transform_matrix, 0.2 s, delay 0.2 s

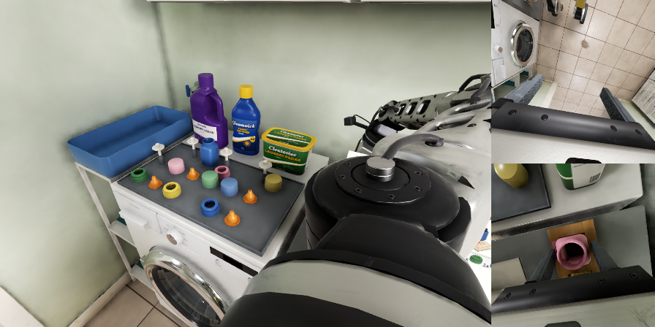R 68 -747 82, 33 -2 -94, -6 -100 0, 65. L 379 140 451, 0 0 -100, 0 100 0, 110. Base. Head -63 34. Camera 80 -79 514, 37 -74 -56, -89 -45 0
right matrix: 0.942 -0.061 0.331 0.068 -0.056 -0.998 -0.025 -0.747 0.332 0.004 -0.943 0.082; gripper: 0.065
left matrix: -1.000 0.000 0.002 0.379 0.000 1.000 -0.001 0.140 -0.002 -0.001 -1.000 0.451; gripper: 0.110
base: 0.000 0.000 0.000
head: -1.101 0.600

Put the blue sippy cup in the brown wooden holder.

right matrix: 0.942 -0.071 0.329 0.072 -0.066 -0.997 -0.025 -0.747 0.330 0.001 -0.944 0.127
